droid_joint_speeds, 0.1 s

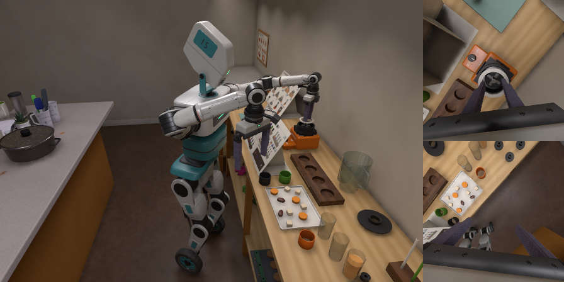R joints 146 52 -121 84 -60 108 -127, 430 -360 362, 0 0 -100, -42 -91 0, 128. L joints 94 54 -77 66 -95 106 -3, 535 441 192, 0 0 -100, 25 97 0, 47. Torso joints 389. Base. Camera 667 -1151 932, -39 76 -51, 90 44 -2

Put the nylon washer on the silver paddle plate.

[0.00, 0.00, 0.00, 0.00, 0.00, 0.00, 0.00, 0.00, -0.22, 0.07, -0.02, 0.12, -0.01, -0.23, 0.04, 0.56, 0.001, 0.000, 0.000, 0.00]
